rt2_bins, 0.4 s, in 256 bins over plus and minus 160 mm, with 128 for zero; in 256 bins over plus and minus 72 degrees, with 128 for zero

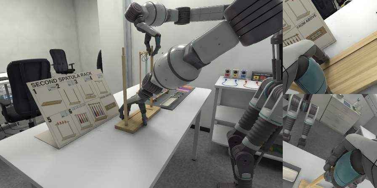R 634 130 361, 0 0 -100, -93 36 0, 1, tips 23 47 152, 33 64 152, 8 73 154. L 683 329 19, 1 -1 -100, -97 23 -2, 107, tips 21 7 153, 30 -123 156, 6 -119 155. Base. Camera 420 1089 420, 27 -91 -30, -96 -28 -1

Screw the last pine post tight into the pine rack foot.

0 127 127 127 127 127 52 255 127 126 130 128 128 128 128 128 129 128 128 128 128 128 128 56 128 128 128 128 128 128 128 128 128 128 128 128
